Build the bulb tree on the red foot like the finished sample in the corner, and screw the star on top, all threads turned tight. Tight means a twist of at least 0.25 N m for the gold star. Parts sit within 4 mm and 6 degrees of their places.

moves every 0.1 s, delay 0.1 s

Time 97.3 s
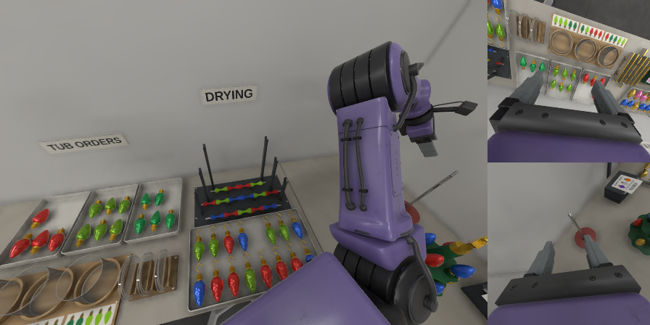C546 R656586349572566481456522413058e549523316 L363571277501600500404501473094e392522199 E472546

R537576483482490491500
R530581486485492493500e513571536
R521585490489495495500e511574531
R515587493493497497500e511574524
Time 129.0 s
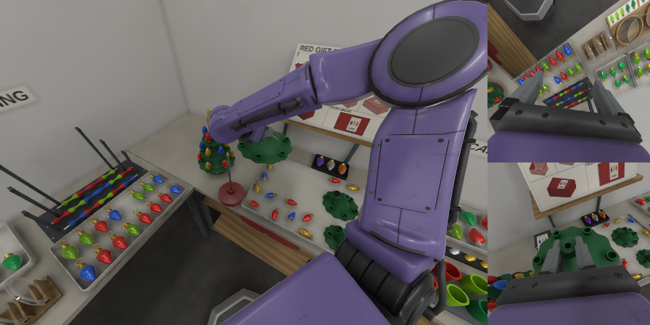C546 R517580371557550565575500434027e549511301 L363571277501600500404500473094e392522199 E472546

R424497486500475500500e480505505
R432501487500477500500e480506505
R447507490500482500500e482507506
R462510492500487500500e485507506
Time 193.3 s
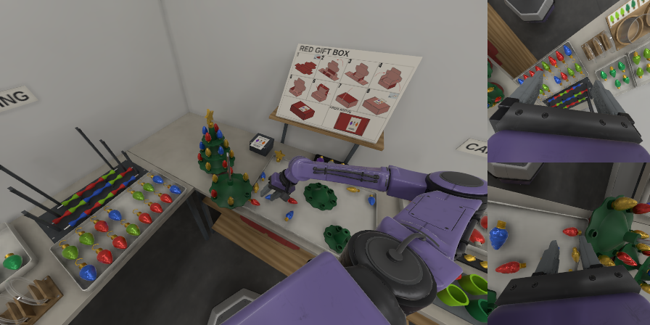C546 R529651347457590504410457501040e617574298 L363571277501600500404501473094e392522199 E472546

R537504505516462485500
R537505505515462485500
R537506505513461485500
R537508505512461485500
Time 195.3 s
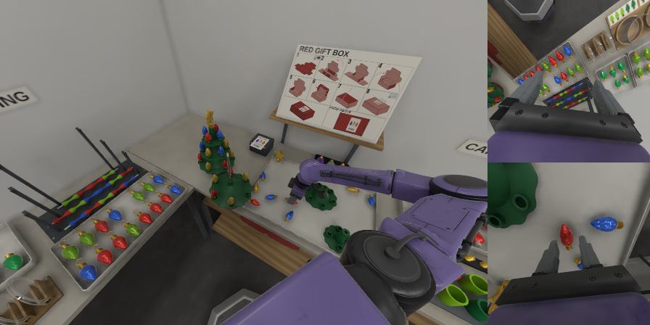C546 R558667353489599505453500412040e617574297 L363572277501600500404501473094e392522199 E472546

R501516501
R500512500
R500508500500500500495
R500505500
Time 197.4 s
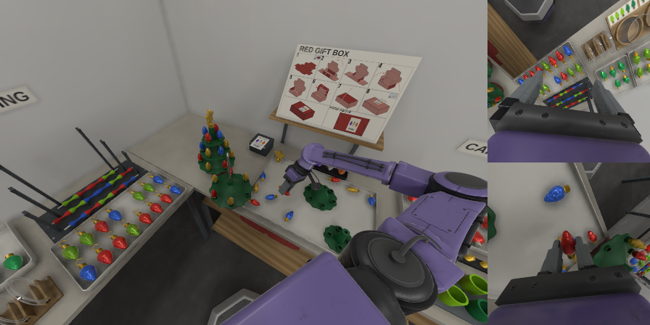C546 R543649353460591485421458455028e616574300 L363571277501600500404500473094e392522199 E472546

R469490500471528512500
R469491500470527511500
R470493500468526509500
R470494500467525508500
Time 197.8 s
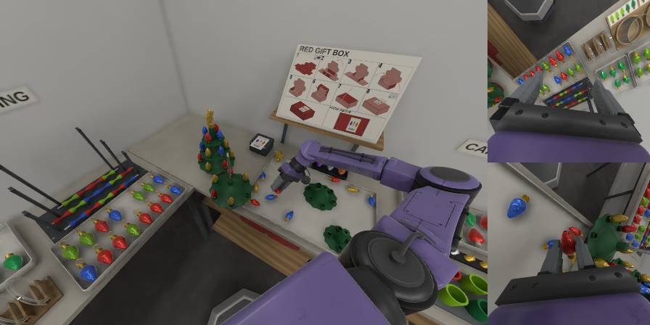C546 R535647352445580474419442490028e613575304 L363571277501600500404500473094e392522199 E472546

R469495499466524507500e485509517
R469495499465522507500e485511517
R470496499464521506500
R470496500463519505500
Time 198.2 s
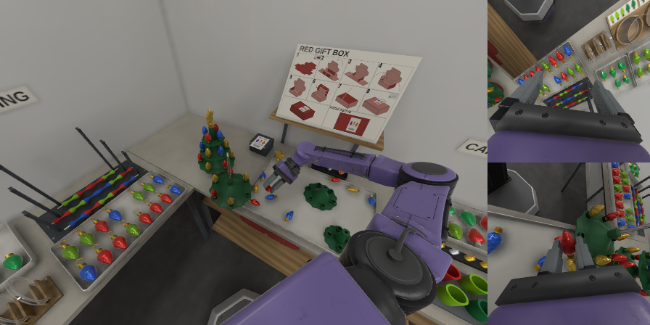C546 R524645352430562464428441537028e608578311 L363571277501600500404501473094e392522199 E472546

R470498500462517504500
R470499500461515504500
R470500500461513504500
R470500500461512503500
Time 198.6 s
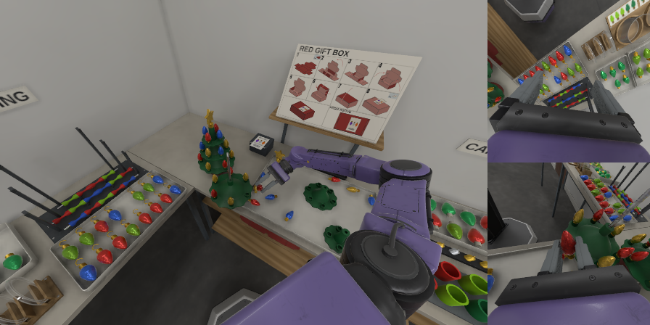C546 R516644352421544457439456566028e603581315 L363571277500600500404500473094e392522199 E472546

R472502500463510502500
R475504500466508502500
R480506500473505502500
R486508500480503501500
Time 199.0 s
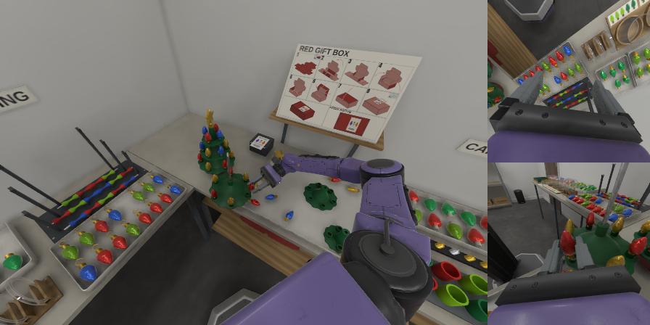C546 R507645352415522452449489585028e593587322 L363571277501600500404500473094e392522199 E472546

R491508500488502501500
R496507500e494509501
Re498506500
hold
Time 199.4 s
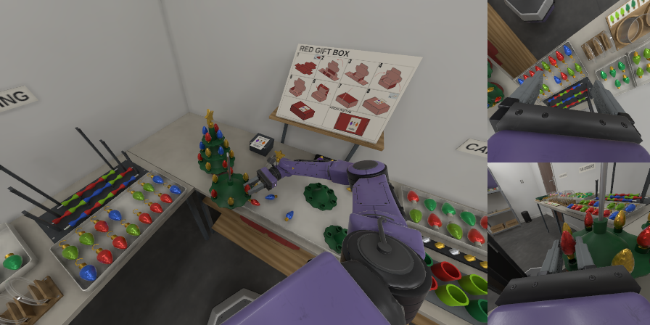C546 R504647352414514452451500587028e590590323 L363571277501600500404501473094e392522199 E472546

hold
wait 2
R500500500501500500500
R501502500502500499500
R501503501
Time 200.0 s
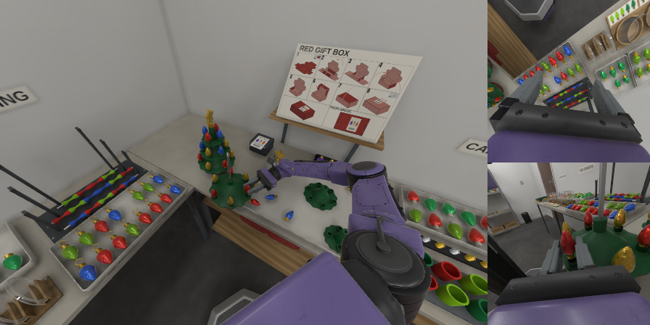C546 R504647352413514452451500587028e590590323 L363571277501600500404501473094e392522199 E472546

R501505501
R501507500501499500500
R500508500
R500509500
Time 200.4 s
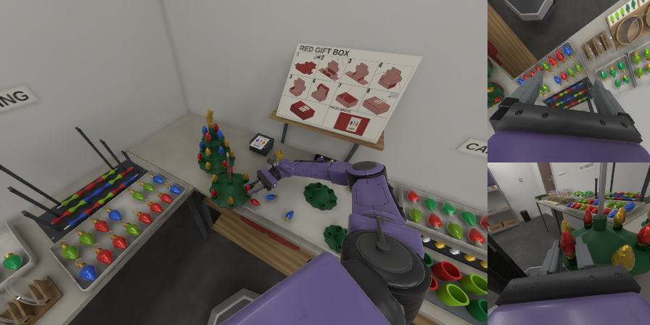C546 R504649352414515452451499587028e590591323 L363571277501600500404500473094e392522199 E472546

R500508500
R500508499
R500508499
hold
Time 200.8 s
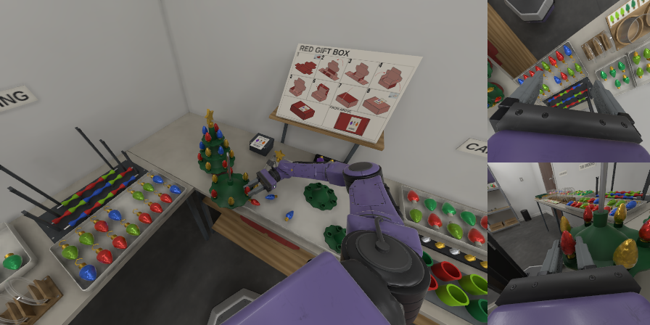C546 R504651352414515451451499587028e589592323 L363571277501600500404501473094e392522199 E472546

R500504500
hold
hold
hold
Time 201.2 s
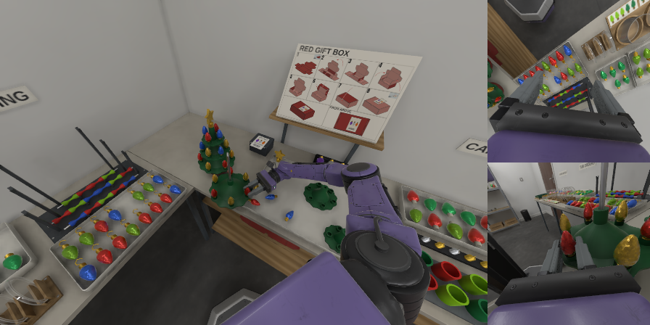C546 R504652353414515452451499587028e588593324 L363571277501600500404501473094e392522199 E472546

hold
hold
hold
hold
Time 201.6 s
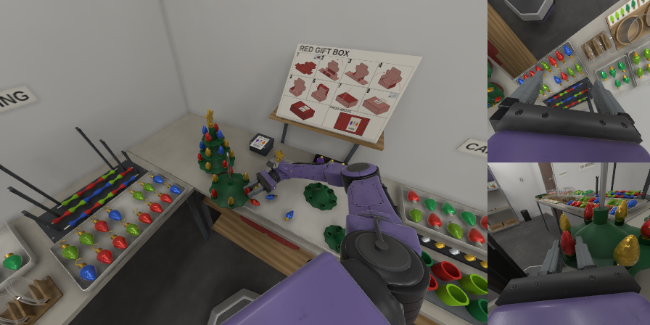C546 R504652353414515452451499587028e588593324 L363571277501600500404501473094e392522199 E472546

hold
hold
hold
hold
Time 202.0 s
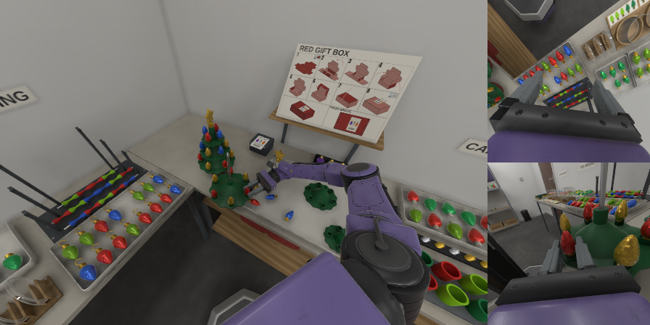C546 R504652353414515452451499587028e588593324 L363571277501600500404501473094e392522199 E472546

hold
hold
hold
hold
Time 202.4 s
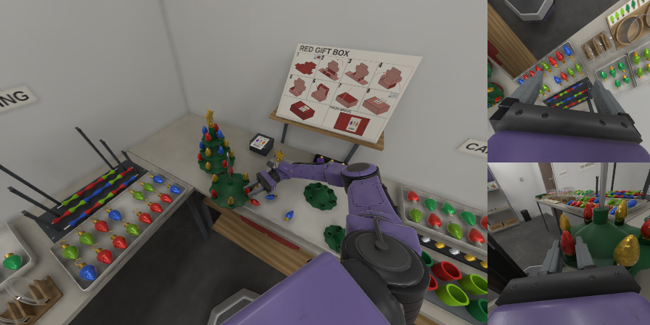C546 R504652353414515452451499587028e588593324 L363571277501600500404501473094e392522199 E472546

hold
hold
hold
hold
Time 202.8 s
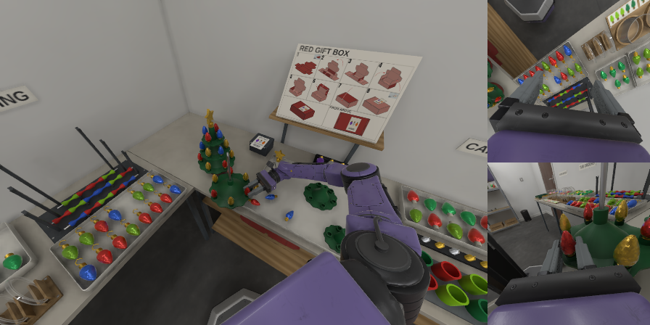C546 R504652353414515452451499587028e588593324 L363571277501600500404501473094e392522199 E472546

hold
hold
R501501500500500499512
hold
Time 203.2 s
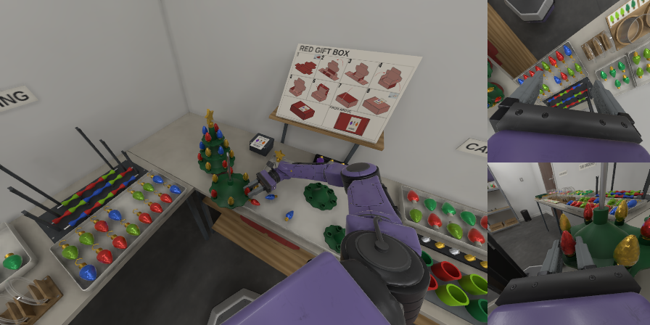C546 R504652353414515452451499587029e588593324 L363571277501600500404501473094e392522199 E472546

hold
hold
R501496501500500500504
R505489503
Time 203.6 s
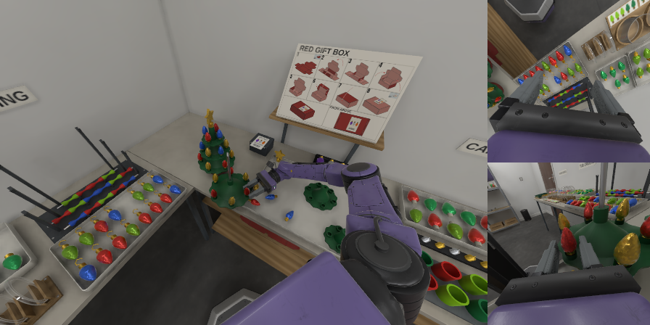C546 R504652352414516452451499587044e588592324 L363571277501600500404501473094e392522199 E472546

R514477505501501500500
R528463506501502498500
R544456504501504495500
R559456500502507492500
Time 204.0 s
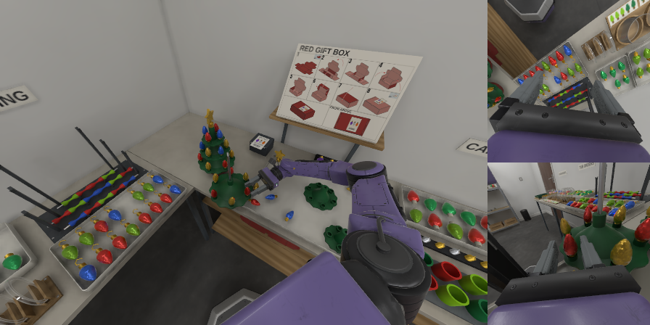C546 R509645354413517453452499588044e595586320 L363571277501600500404501473094e393522199 E472546

R571464496502509490500
R579473492502511488500
R583481490502513488500
R584488489502514488500
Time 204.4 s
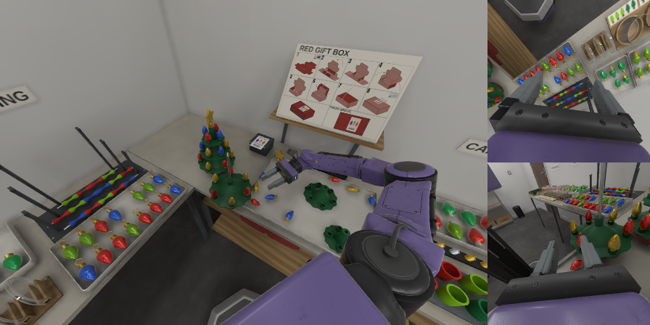C546 R527635353412526460459501591044e608579310 L363571277501600500404501473094e392522199 E472546

R585493489503515488500e535479440 Le499500500
R586498490503516488500e527479443
R588502493503516489500
R588507496503517490500
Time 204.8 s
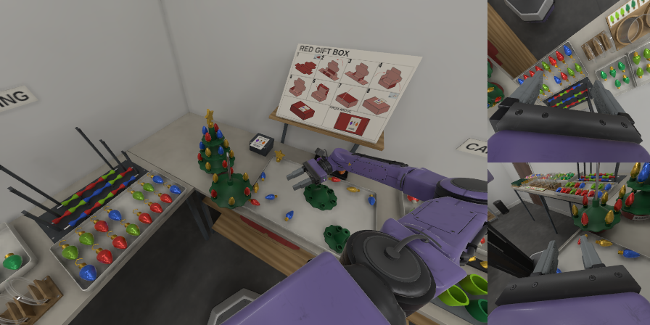C546 R556632350411539478477503597044e621571288 L363571277501600500404501473094e392522199 E472546

R587513501503516491500
R585520508502516493500
R578526517502514494500
R565532525501510496500
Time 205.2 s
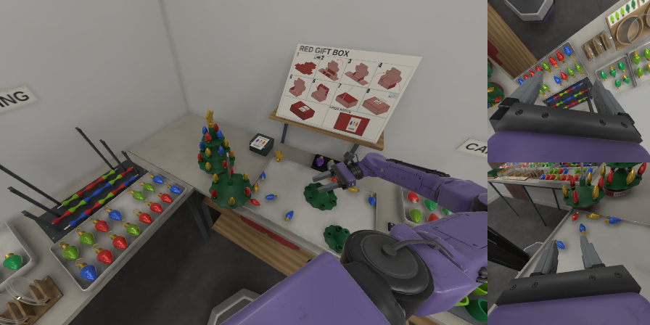C546 R582636351412548494494501600044e623569281 L363571277501600500404501473094e392522199 E472546

R549532530501506497500
R532529529501503498500
R519521524
R510514516
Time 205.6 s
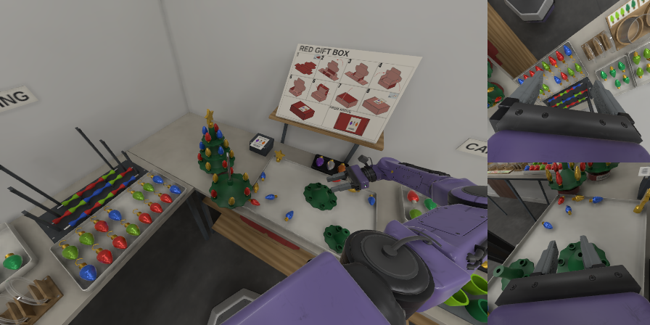C546 R598645358413550501501500600044e619574292 L363571277501600500404501473094e392522199 E472546

hold
R502504504
hold
hold
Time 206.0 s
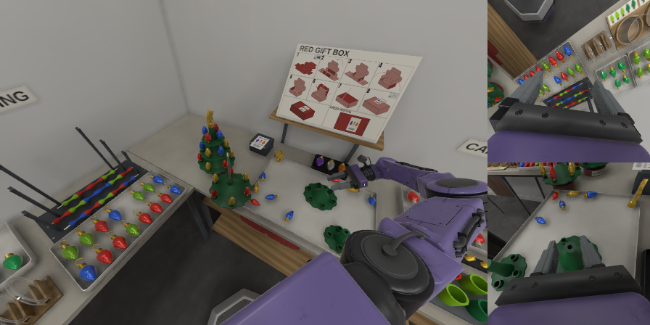C546 R600648361414550502502500600044e618576296 L363571277501600500404501473094e392522199 E472546

hold
hold
hold
hold
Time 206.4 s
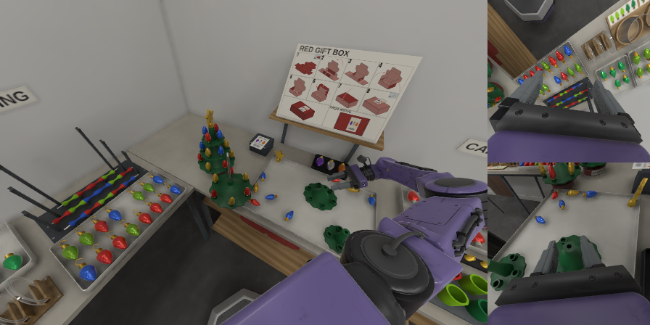C546 R600648362414551502502500600044e618576296 L363571277501600500404501473094e392522199 E472546

R498506499
R495512498
R492519498
R490522499
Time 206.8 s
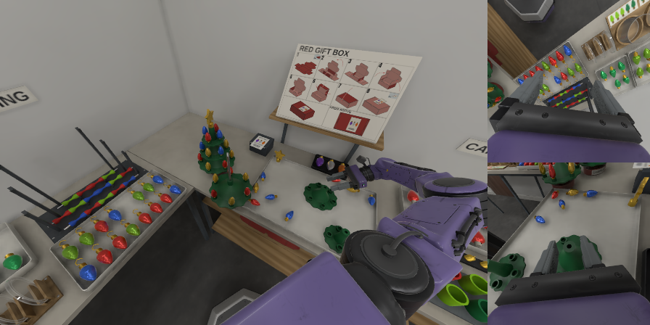C546 R599650361414550501502500600044e617576297 L363571277501600500404500473094e392522199 E472546

R490521500
R491518500
R494513500
R496509500500500500493
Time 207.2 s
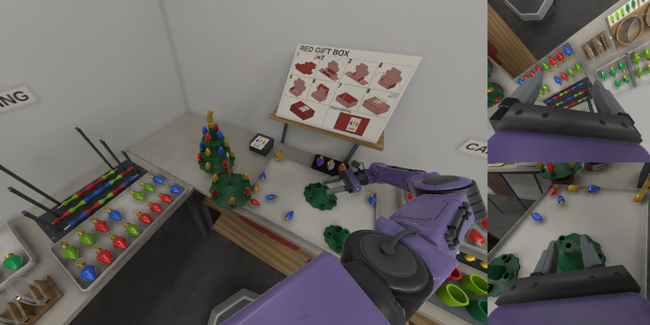C546 R596656361414550501502500600044e615578300 L363571277501600500404500473094e392522199 E472546

hold
R499502500500500500493
hold
R500500500500500500493
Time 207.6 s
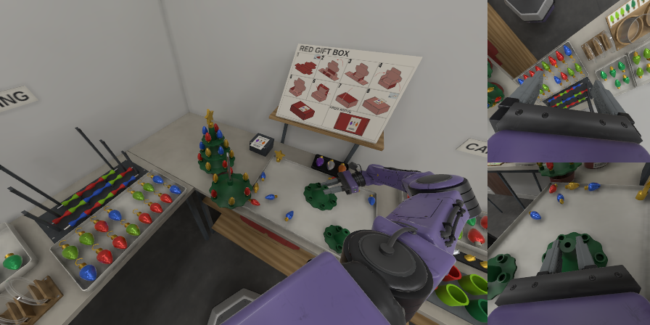C546 R595658361414550501502500600029e615578301 L363571277501600500404501473094e392522199 E472546

hold
R500498499
R497492496
R495483492500500500493
